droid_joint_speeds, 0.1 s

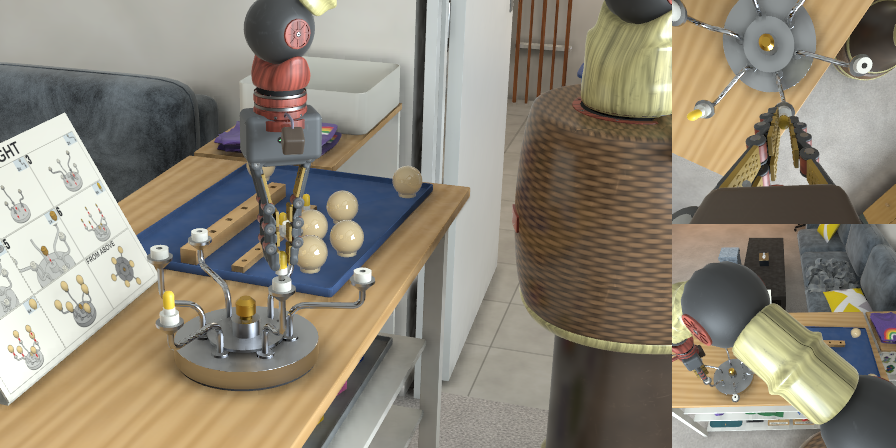R joints -37 28 31 78 0 42 109, 543 384 1064, 0 1 -100, -96 -30 0, 12. Torso joints 411. Base. Camera 436 1673 1602, 3 -93 -36, -100 -3 0

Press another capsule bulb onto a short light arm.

[0.00, 0.04, 0.02, -0.01, 0.00, -0.04, 0.00, 1.00, 0.000, 0.000, 0.000, 0.00]
